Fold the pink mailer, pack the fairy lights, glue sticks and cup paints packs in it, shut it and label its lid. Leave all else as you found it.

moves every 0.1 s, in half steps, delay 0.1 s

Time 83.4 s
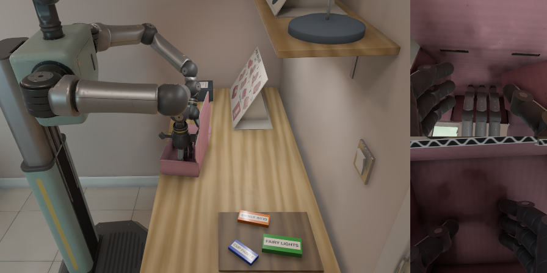C534 R469718531500600502514498599048t500467645i523532647m500533647r477531647e473610465 L476710564490575435598496480054t500537645i523464647m500465647r477466647e428618646

Rm500505501 L516486581490530473500t500487498i500506499m500506499r500507499e493470512
Rm500505502 L512490577490536469500t500476493i500512497m500512497r500513497e500472506
Ri500509502 L513492571493548459500t500498500i500501500m500501500r500501500
Ri500504501m500503501r500502500 L509498563494560447500t500506501m500497501r500496501
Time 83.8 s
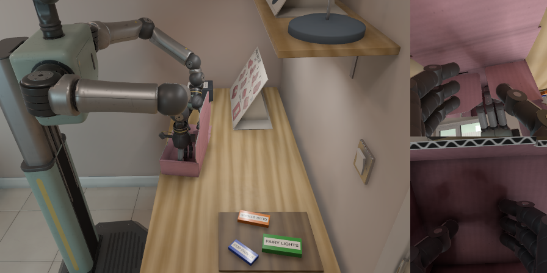C534 R469718531499600502514498599048t500467645i523532646m500532647r477533646e473610465 L480708585489572432586472457030t500522642i523473645m500475645r477475645e425611649

Rt500505499i500499500m500499500r500498500 L512500559493568439500t500512503
Rt500509498i500496499m500496499r500495499 L510504557495572435500
Rt500512497i500495499m500495499r500494499 L510504555495574433500
Rt500514498i500495500m500495500r500494500 L510502555495574433500
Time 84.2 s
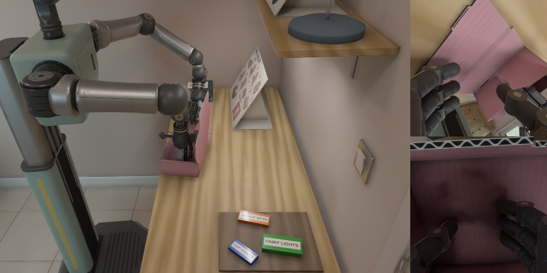C534 R470718532500600502514498599047t500466645i523530646m500531646r477532646e473610466 L482708597489574434542444429043t500531645i523470646m500470647r477470647e427607649

Rt500511498 L507500541496554452500
Rt500504500i500498501 L503500514498524480500
Rt500499501i500500501m500500501r500499501 L500498500500506494500
Rt500496501i500502501m500501501r500500501
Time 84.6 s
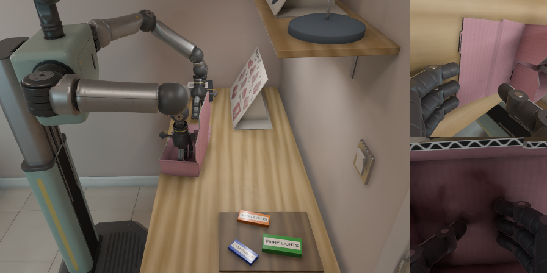C534 R470718533500600502514498599032t500477643i523526645m500527645r477528645e473611466 L484708606490576436491435424045t500532645i523470646m500470647r477469647e428604648

Rt500494501m500502501r500501501
Rt500493502i500503501
Rt500493502r500501501
Rt500493502m500502501r500501501
L498500496
Ri500503502r500501501
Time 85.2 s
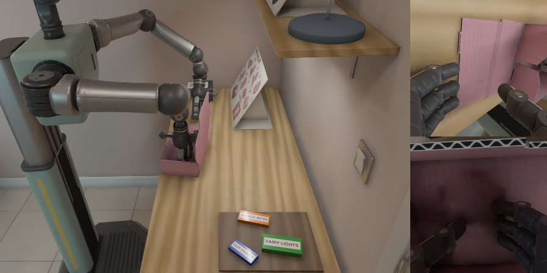C534 R470718533500600503514497599034t500476643i523527645m500528645r477529645e473611466 L484708605490577437491436424045t500532645i523470646m500470647r477469647e427603649

Rt500493502m500502501
hold
hold
Rr500501501 L503516490
L503532484
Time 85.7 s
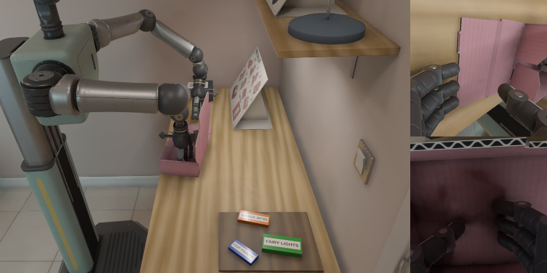C534 R470718533500600502514498599035t500475643i523528645m500528645r477529645e473611466 L484709605490577436491436424045t500532645i523470646m500470647r477469647e427604649

Rm500502501 L503532486
L503524492500500500500
L500512496
Rr500501501 Li500496501m500497501
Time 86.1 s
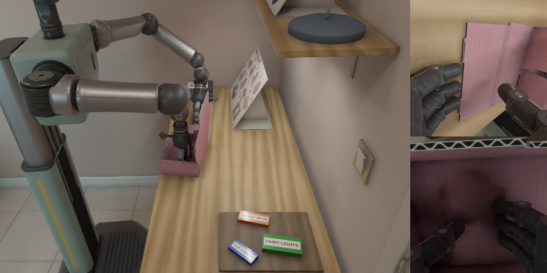C534 R470718532500600502514498599036t500475643i523528645m500529645r477529646e473611466 L485714603490577437491436424042t500532645i523473645m500472646r477471646e430607647

Lm500496501
Li500494502m500495501r500496501
L499506492i500493502m500494501
L501502482i500492502r500495501
L506496474i500492502m500493501r500495501
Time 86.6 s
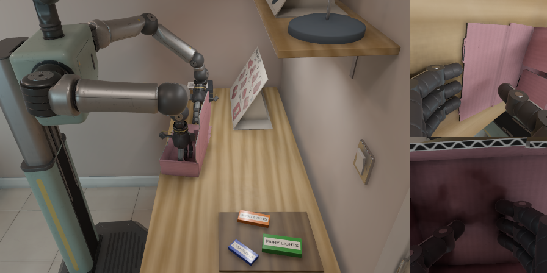C534 R470718532500600502514498599036t500474643i523528645m500529645r477529646e473611466 L485714603490577437491436423043t500532645i523472646m500471646r477471646e430607647

L504486476i500492501m500494501
L501476482i500494501
L499460484i500498501m500501500r500501500
L500446480i500502501m500503500r500505499
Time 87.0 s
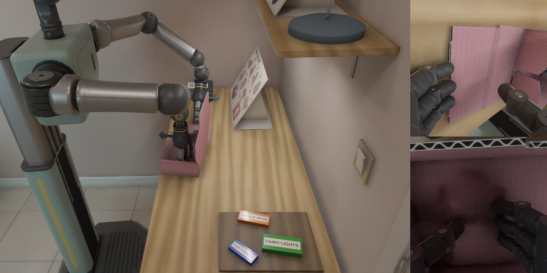C534 R470718533500600502514498599036t500474643i523528645m500528645r477529646e473611466 L485710600490577437492436423049t500532645i523462647m500465647r477464647e430606647

L495444465i500506500
L493448455i500510499
L493466463i500515499
Li500519498m500501500
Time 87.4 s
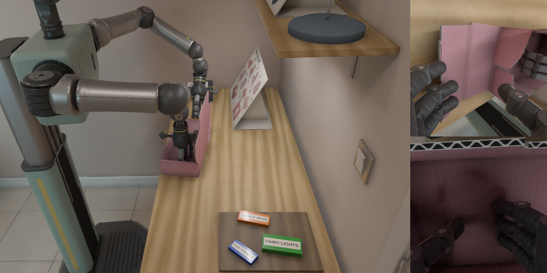C534 R470718532500600502514498599036t500474643i523527645m500528645r477529646e473611465 L485699594491577437492437423047t500532645i523455648m500468647r477469647e426600649

Li500520498
Li500519498
Li500514499
Li500509499
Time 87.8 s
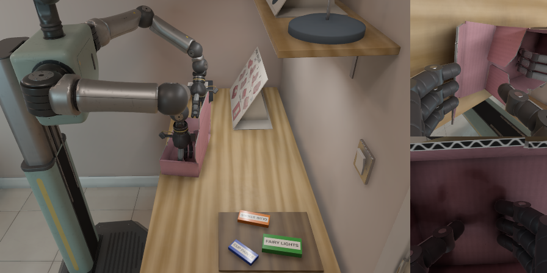C534 R470718532500600502514498599036t500474643i523527645m500528645r477529646e473611466 L485699594491577437492437423046t500532645i523473645m500469647r477469647e426599650

Li500504500
Li500499501
Li500493502
Li500491501
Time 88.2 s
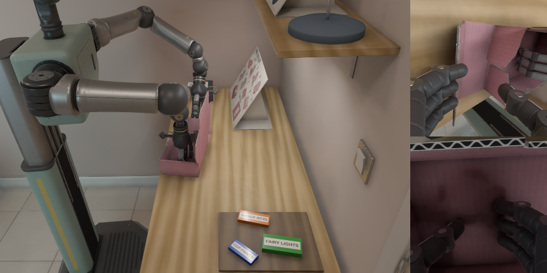C534 R470718532500600502514498599036t500474643i523527645m500528645r477529646e473611466 L485699593490577437491436424046t500532645i523478645m500468647r477468647e426600649

L509504515i500490501r500502500
L525510544i500490501m500502499
L540528553i500490502m500503499r500504500
L547548542i500497501m500501500r500502500
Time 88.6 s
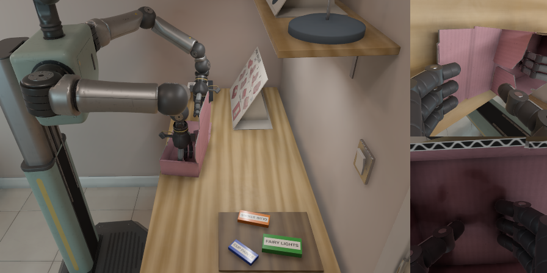C534 R470718532500600502514498599036t500474643i523527645m500528645r477529646e473611466 L490702601490576436491436424045t500532645i523468647m500469646r477469647e431601646

L540554523i500501500
L528550504r500499500
L513532483
L503514464
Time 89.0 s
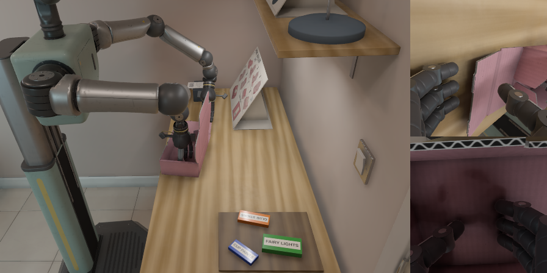C534 R470718532500600502514498599036t500474643i523527645m500528645r477529646e473611466 L496712603489576436491435424046t500532645i523468647m500469647r477469647e438608640

L496502450
L490498445
L491482457
L496460476
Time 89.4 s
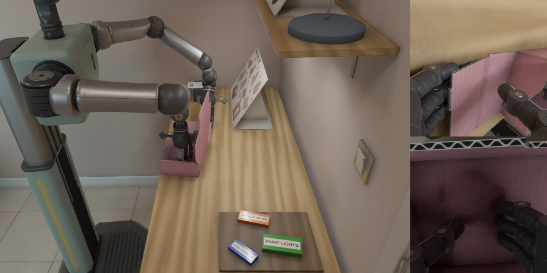C534 R470718532500600502514498599036t500474643i523528645m500528645r477529646e473611466 L495712592490577436491436424046t500532645i523469647m500469647r477468647e437608640

L499458488
L498478496r500501500
L498496498
hold
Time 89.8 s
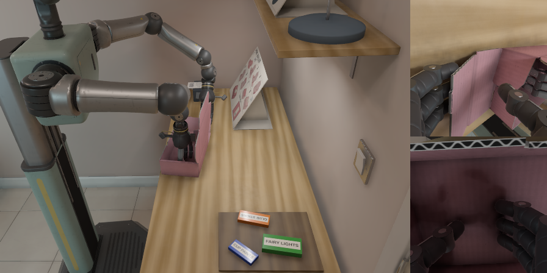C534 R470718532500600502514498599036t500474643i523527645m500528645r477529646e473611466 L495706591490577436491436424046t500532645i523469647m500469647r477468647e436605642

hold
L504496496503482516500r500502499
L510494495507452541500
L514494497512432555500
L512498501512428559500
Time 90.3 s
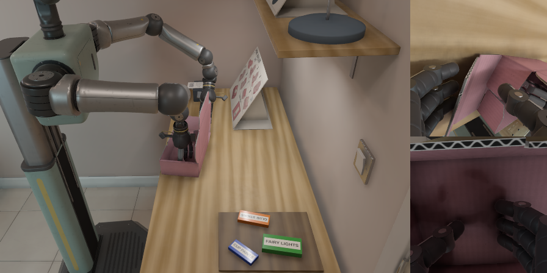C534 R470718532500600502514498599036t500474643i523527645m500528645r477529646e473611466 L496706591490577436522439424046t500532645i523469647m500469647r477468646e436606641

L514500505512426557500r500503500
L514500505514426559500
L514500505512428559500
L514500505512428557500r500504500
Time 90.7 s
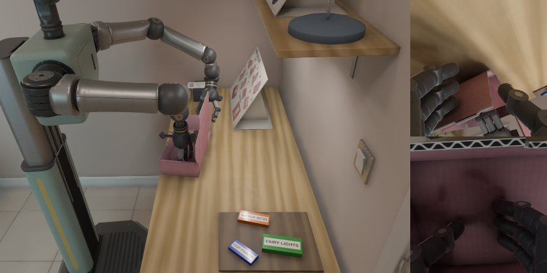C534 R470718532500600502514498599036t500474643i523527645m500528645r477529646e473611466 L499706593490578438581469449046t500532645i523469647m500469647r477468647e437611640

L510500505514428557500
L504498502512426557500
L494496500512424559500
L478494498512424559500
